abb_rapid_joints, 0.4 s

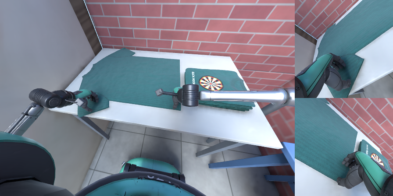R joints 95 40 -110 120 -143 72 -84, 465 -69 823, 0 0 -100, 100 -2 0, 45, tips 15 17 125, 21 77 125, 4 77 125, -12 78 122, -27 80 109. L joints -29 45 29 132 45 -65 13, 378 371 823, 0 0 -100, -100 1 0, 45, tips 15 -17 124, 21 -77 125, 4 -77 125, -12 -78 122, -28 -80 110. Torso joints 229. Base. Head 10 45. Camera 140 14 1272, 59 12 -80, 17 -98 -2
T_ROB_R: MoveAbsJ [95.5,39.8,-110.4,120.1,-142.6,72.0,-83.7], vmax, fine, tool0;
T_ROB_R: g_MoveTo 45.1;
T_ROB_R: Set_thumb [15.1,16.9,124.6];
T_ROB_R: Set_index [20.8,76.7,125.3];
T_ROB_R: Set_middle [4.2,77.3,125.3];
T_ROB_R: Set_ring [-12.3,78.1,121.6];
T_ROB_R: Set_little [-27.2,79.6,109.2];
T_ROB_L: MoveAbsJ [-29.1,44.5,29.1,132.3,44.9,-65.0,13.2], vmax, fine, tool0;
T_ROB_L: g_MoveTo 45.4;
T_ROB_L: Set_thumb [15.2,-16.6,124.5];
T_ROB_L: Set_index [20.7,-76.7,125.5];
T_ROB_L: Set_middle [4.2,-77.4,125.4];
T_ROB_L: Set_ring [-12.3,-78.1,121.6];
T_ROB_L: Set_little [-27.5,-79.7,109.5];
Set_torso [229.5];
Set_base [0.0,0.0,0.0];
Set_head [10.0,44.9];

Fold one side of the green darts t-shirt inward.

T_ROB_R: MoveAbsJ [94.8,39.5,-110.8,119.6,-143.4,71.6,-83.3], vmax, fine, tool0;
T_ROB_R: g_MoveTo 45.4;
T_ROB_R: Set_thumb [15.2,16.6,124.6];
T_ROB_R: Set_index [20.8,76.9,125.3];
T_ROB_R: Set_ring [-12.3,78.7,121.6];
T_ROB_R: Set_little [-27.2,80.1,109.2];
T_ROB_L: MoveAbsJ [-29.3,44.2,28.4,131.8,44.3,-64.1,12.9], vmax, fine, tool0;
T_ROB_L: g_MoveTo 45.8;
T_ROB_L: Set_thumb [15.3,-16.3,124.5];
T_ROB_L: Set_index [20.6,-76.8,125.5];
T_ROB_L: Set_ring [-12.3,-78.8,121.5];
T_ROB_L: Set_little [-27.5,-79.6,109.6];
Set_base [0.1,0.0,0.0];
